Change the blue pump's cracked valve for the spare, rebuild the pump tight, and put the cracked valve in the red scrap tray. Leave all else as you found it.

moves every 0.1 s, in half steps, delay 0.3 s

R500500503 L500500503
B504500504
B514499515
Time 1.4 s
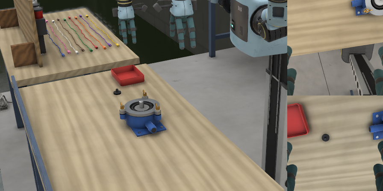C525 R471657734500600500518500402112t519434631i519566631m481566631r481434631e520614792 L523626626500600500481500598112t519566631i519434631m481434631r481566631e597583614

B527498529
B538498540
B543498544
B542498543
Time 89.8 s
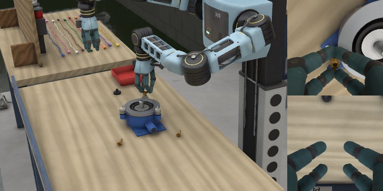C525 R433663726500600500536500407022t519481631i519519631m481519631r481481631e485619782 L488698688500600500460499409000t519503629i519494630m481493630r481506630e534654628

Lr500482490
hold
hold
L506496505501506499500
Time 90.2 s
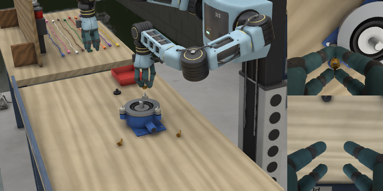C525 R433663726500600500536500407022t519481631i519519631m481519631r481481631e485619782 L488692688500600499459499409000t519505630i519494630m481493631r481507630e533649627

L512492517501512499500
L520494538501526499500
L529498557500540500500
L538510577500558500500
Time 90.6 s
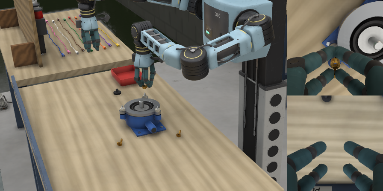C525 R433663726500600500536500407022t519481631i519519631m481519631r481481631e485619782 L489692689500600500458500409000t519505630i519494630m481492630r481507630e533649628

L544524588501570501500
L541556582501582501500
L535586568503588500500
L524604545500584500500t500485492i500524485m500525485r500477486
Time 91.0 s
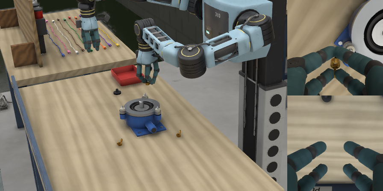C525 R433663726500600500536500407022t519481631i519519631m481519631r481481631e485619782 L493692699500600500437500422000t519505630i519494630m481492630r481507630e530649634

L515604525500576500500t500482489i500528481m500529481r500473482
L507590510501558501500t500479487i500531477m500532477r500469478
L506576503501540501500t500477485i500535473m500536473r500466475
L504556498t500475482i500538468m500538468r500464470
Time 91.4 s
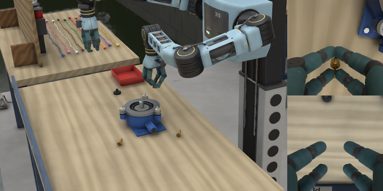C525 R433663726500600500536500407022t519481631i519519631m481519631r481481631e485619781 L498707710501600499408500462000t519504630i519494630m481493630r481507630e530654641

L504540498t500474481i500539466m500540466r500462468
L503520497500502500500
L501508499t500479486i500534474m500534474r500468476
Lt500484491i500527482m500528482r500474484
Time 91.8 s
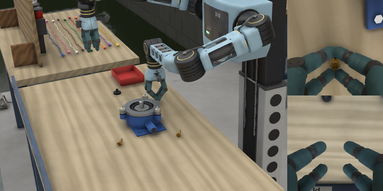C525 R433663726500600500536500407022t519481631i519519631m481519631r481481631e485619782 L498719711500600500401500483000t519504629i519495630m481493630r481506630e531658642

Lt500489495i500520489m500520489r500482490
hold
Li500520488
L504498498501500501500t500490495i500517490m500518490r500484491
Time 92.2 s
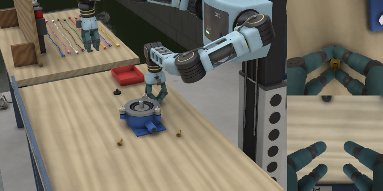C525 R433663726500600500536500407022t519481631i519519631m481519631r481481631e485619782 L498721711501600499401501484000t519504629i519494630m481493630r481506630e531658642

Lt500500499i500505496m500506496r500495497
Lt500512501i500491500m500492500r500509501
L501498499501500501500t500515501i500486500m500487500r500513501
L501492499t500513501i500487501m500486501r500514501
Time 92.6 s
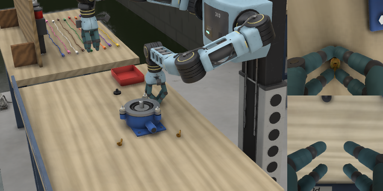C525 R433663726500600500536500407022t519481631i519519631m481519631r481481631e485619782 L499721711500600500401500484000t519505630i519494630m481492631r481507630e531658642

L501478499i500491501m500492501r500508501
L501456499500502500500
L501434499500506500500
L500410492500512500500
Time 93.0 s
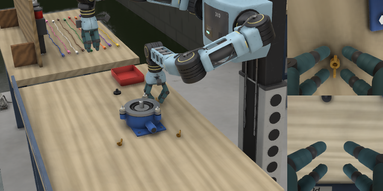C525 R433663726500600500536500407022t519481631i519519631m481519631r481481631e485619782 L499721711500600500401500484019t519518631i519483630m481482631r481518631e531658641

L495390479500516500500
L486388454500520500500
L472402422500524500500
L460430394500524500500
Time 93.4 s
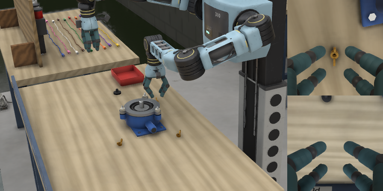C525 R433663726500600500536500407022t519481631i519519631m481519631r481481631e485619782 L498709710500600501401500488025t519521631i519480631m481479631r481521631e530652639

L455458378500524500500
L457476380499522499500
L460486391499520499500
L466492408499516499500
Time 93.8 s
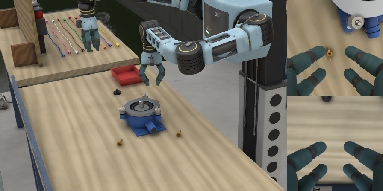C525 R433663726500600500536500407022t519481631i519519631m481519631r481481631e485619782 L493694697499600501400499501025t519521631i519479631m481479631r481521631e532645628

L474496426499512501500
L483504445499508501500
L491512469
L498516487
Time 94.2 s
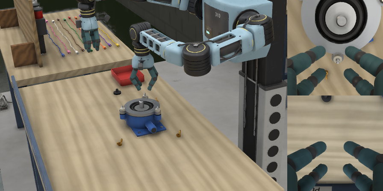C525 R433663726500600500536500407022t519481631i519519631m481519631r481481631e485619782 L486691679501600501401500513025t519521631i519479631m481479631r481521631e536643620

hold
hold
hold
L503500500
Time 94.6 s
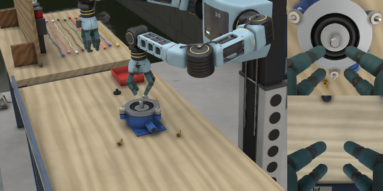C525 R433663726500600500536500407022t519481631i519519631m481519631r481481631e485619782 L484693674500600501401500515025t519521631i519479631m481479631r481521631e537643618

hold
Re497492497 L503502500e500494503
L503512500
L504524501
L504540501
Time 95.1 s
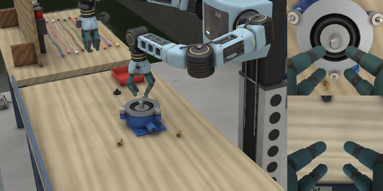C525 R433663726500600500536500407022t519481631i519519631m481519631r481481631e485619782 L484694674500600500401500515025t519521631i519479631m481479631r481521631e537644618

L504546501
L501542501
L503534500
hold
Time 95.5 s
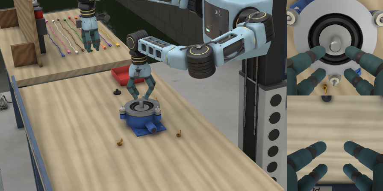C525 R433664726500600500536500407022t519481631i519519631m481519631r481481631e485618782 L484698674500600500401500515025t519521631i519479631m481479631r481521631e538644619

L503508500
hold
hold
hold
